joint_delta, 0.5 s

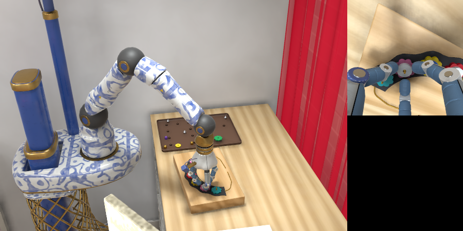R joints 37 32 2 99 -1 49 -126, 453 -275 910, 1 0 -100, -3 100 0, 25, tips 0 -20 146, 18 10 147, -18 10 146. Torso joints 521. Base. Camera 245 -1366 1871, 8 85 -52, 99 -12 -4

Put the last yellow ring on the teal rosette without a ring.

R467444498549503506565500t500500500i500500500m499501500
